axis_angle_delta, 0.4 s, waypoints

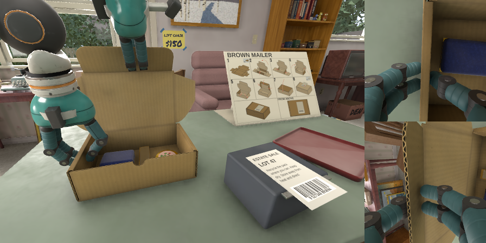R 575 -22 237, 70 -4 -71, -72 -5 -70, 3, tips 0 -18 147, 12 2 142, -12 2 143. L 511 106 54, 18 1 -98, 0 -100 -1, 5, tips 0 11 144, 12 -11 146, -12 -11 146. Base. Camera 193 -24 250, 89 -24 -39, -26 -97 0

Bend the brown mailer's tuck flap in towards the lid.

right position: -1.6 -0.1 0.7; rotation: -0.14 0.99 0.01 2.1; gripper: 2.4; thumb: 0.0 -0.6 -0.1; index: 0.0 1.6 0.4; middle: 0.0 1.6 0.4
left position: 0.0 0.0 0.0; gripper: 0.0; thumb: 0.0 -0.3 -0.1; index: 0.0 0.2 -0.1; middle: 0.0 0.2 -0.1
